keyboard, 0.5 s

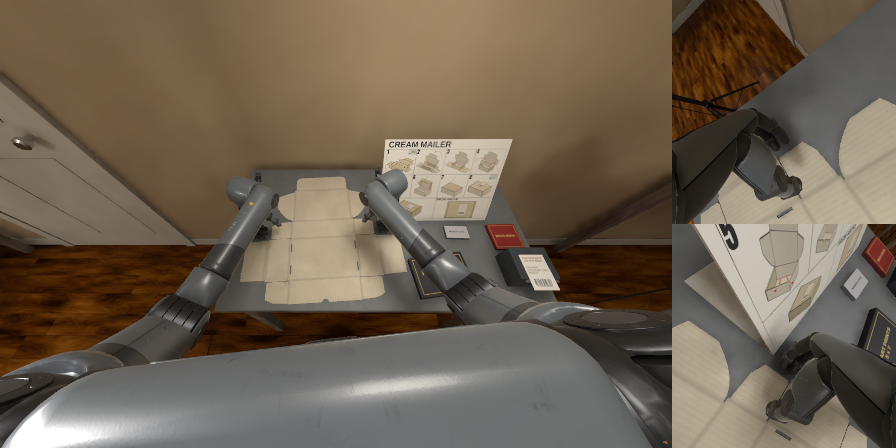R 138 697 444, -55 84 -4, 84 55 4, 52, tips 17 12 124, 27 80 124, 6 81 124, -16 82 121. L -238 697 422, 55 84 3, 83 -55 6, 51, tips 17 -13 124, 27 -81 125, 6 -81 125, -16 -82 121. Base. Head -6 58. Camera 1523, 0 85 53, 100 0 0

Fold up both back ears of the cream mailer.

R> f18 x1 L> d1 f17 s1
